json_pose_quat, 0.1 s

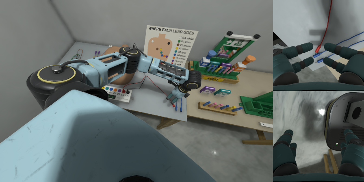R -51 -291 510, -5 0 -100, -5 100 0, 112, tips 19 -66 131, 19 66 131, -19 66 131, -19 -66 131. L 455 23 860, 0 9 -100, 99 -11 -1, 20, tips 19 18 109, 19 -18 109, -19 -18 109, -19 18 109. Base. Head 40 62. Camera 101 40 1438, 36 30 -88, 64 -77 0
{"right": {"position": [-0.051, -0.291, 0.510], "rotation": [0.024, 0.027, -0.999, -0.001], "gripper": 0.112, "thumb": [0.019, -0.066, 0.131], "index": [0.019, 0.066, 0.131], "middle": [-0.019, 0.066, 0.131], "ring": [-0.019, -0.066, 0.131]}, "left": {"position": [0.455, 0.023, 0.860], "rotation": [0.035, -0.743, -0.667, -0.029], "gripper": 0.020, "thumb": [0.019, 0.018, 0.109], "index": [0.019, -0.018, 0.109], "middle": [-0.019, -0.018, 0.109], "ring": [-0.019, 0.018, 0.109]}, "base": [0.000, 0.000, 0.000], "head": [0.699, 1.082]}

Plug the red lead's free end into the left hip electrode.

{"left": {"position": [0.463, 0.003, 0.830], "rotation": [0.005, -0.851, -0.525, -0.008], "index": [0.019, -0.019, 0.109]}}
